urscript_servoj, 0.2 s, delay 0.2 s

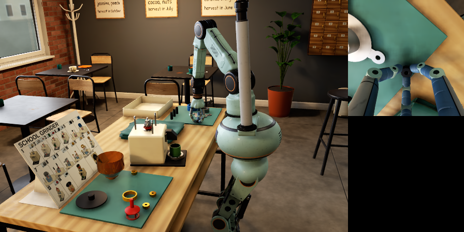R joints 45 41 122 14 14 -153, 279 -293 26, 1 -1 -100, -7 100 -1, 19, tips 0 -17 146, 16 9 146, -14 9 146. Torso joints 313. Base. Camera -187 1616 738, 29 -90 -33, -95 -30 -3
servoj([0.7815, 0.7136, 2.1227, 0.2524, 0.2426, -2.6647])
rq_move(222)
set_thumb([0.000, -0.017, 0.146])
set_index([0.016, 0.009, 0.146])
set_middle([-0.014, 0.009, 0.146])
set_torso([0.313])
set_base([0.000, 0.000, 0.0000])

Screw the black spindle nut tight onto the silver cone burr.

servoj([0.7591, 0.5965, 2.1620, 0.1897, 0.3160, -2.5948])
rq_move(248)
set_thumb([0.000, -0.007, 0.141])
set_index([0.003, 0.002, 0.139])
set_middle([-0.001, 0.000, 0.138])
